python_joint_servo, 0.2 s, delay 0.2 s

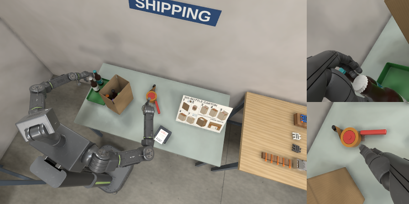R joints 34 36 -40 87 66 -61 108, 578 -123 1060, 15 93 -35, 38 -38 -84, 25, tips 46 87 63, 22 120 81, 4 129 86, -15 122 82, -34 103 72. L joints 52 58 -82 62 123 -16 -47, 588 418 970, 17 -6 -98, -94 29 -18, 46, tips 13 -10 104, 20 -68 105, 5 -68 105, -8 -34 55, -18 -33 50. Torso joints 935. Base. Camera 126 -495 2370, 35 19 -91, 49 -87 0
right.servo_j([0.601, 0.627, -0.698, 1.520, 1.145, -1.065, 1.890])
right.gripper.move(0.025)
right.move_thumb(0.046, 0.087, 0.063)
right.move_index(0.022, 0.120, 0.081)
right.move_middle(0.004, 0.129, 0.086)
right.move_ring(-0.015, 0.122, 0.082)
right.move_little(-0.034, 0.103, 0.072)
left.servo_j([0.906, 1.012, -1.438, 1.075, 2.150, -0.271, -0.824])
left.gripper.move(0.046)
left.move_thumb(0.013, -0.010, 0.104)
left.move_index(0.020, -0.068, 0.105)
left.move_middle(0.005, -0.068, 0.105)
left.move_ring(-0.008, -0.034, 0.055)
left.move_little(-0.018, -0.033, 0.050)
torso.move(0.935)
base.move(0.000, 0.000, 0.000)

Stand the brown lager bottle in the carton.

right.servo_j([0.605, 0.630, -0.696, 1.528, 1.146, -1.072, 1.896])
right.move_index(0.022, 0.120, 0.082)
right.move_middle(0.004, 0.128, 0.087)
left.servo_j([0.920, 1.010, -1.469, 1.069, 2.203, -0.259, -0.862])
torso.move(0.931)
